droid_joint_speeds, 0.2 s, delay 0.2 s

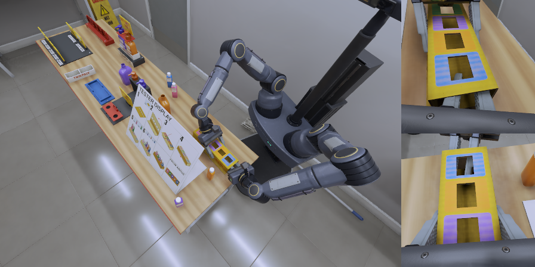R joints 1 51 17 81 14 57 78, 503 19 27, -19 67 -72, 96 27 0, 73. L joints 16 41 7 99 42 56 50, 472 91 17, 0 -86 -51, -100 0 0, 17. Torso joints 414. Base. Camera 782 328 841, -25 -46 -85, -91 41 5

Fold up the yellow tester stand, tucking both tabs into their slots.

[0.00, 0.00, 0.00, 0.00, 0.00, 0.00, 0.00, 0.20, 0.00, 0.00, 0.00, 0.00, 0.00, 0.00, 0.00, 0.84, 0.001, 0.000, 0.000, 0.00]
